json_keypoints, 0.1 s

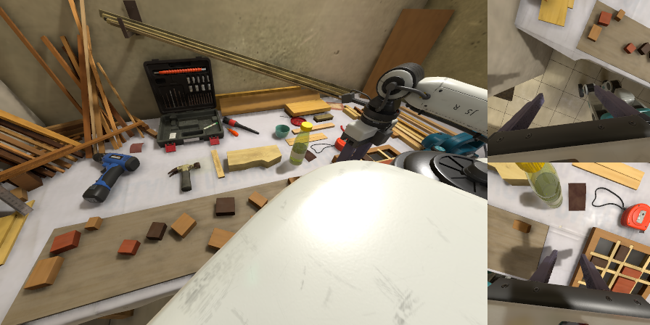R 131 -542 80, 0 -1 -100, -37 -93 1, 58. L 330 330 226, 1 0 -100, 0 -100 0, 128. Base. Camera 125 -59 461, 48 -51 -71, -73 -68 0
{"right": {"points": [131.9, -540.6, 200.5, 145.6, -505.7, 80.0, 117.1, -578.1, 81.0]}, "left": {"points": [329.5, 330.3, 345.7, 329.9, 256.0, 225.9, 330.3, 404.0, 225.6]}, "base": [0.0, 0.0, 0.000]}

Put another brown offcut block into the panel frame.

{"right": {"points": [156.7, -495.6, 200.5, 166.7, -458.0, 80.5, 145.9, -533.0, 80.5]}, "left": {"points": [329.5, 330.3, 345.5, 329.9, 256.0, 225.7, 330.2, 404.0, 225.3]}, "base": [-0.1, 0.1, 0.000]}
